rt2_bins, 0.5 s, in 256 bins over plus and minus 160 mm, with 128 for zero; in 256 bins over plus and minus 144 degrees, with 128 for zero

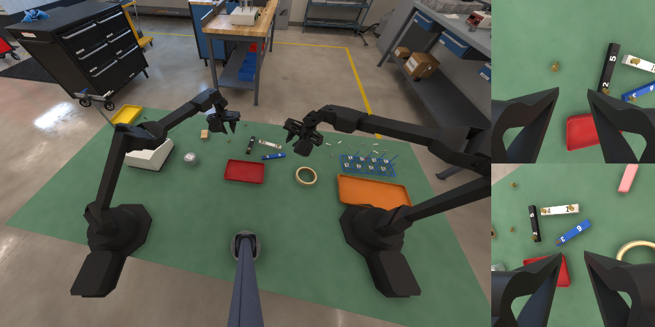R 369 -186 1001, 24 27 -93, -29 -90 -34, 27. L 491 77 943, -4 -23 -97, -17 -96 24, 35. Head 0 55. Camera -88 0 1508, 57 0 -82, 0 -100 0

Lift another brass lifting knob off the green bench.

0 128 115 123 125 127 128 150 151 143 101 134 122 113 119 128 128
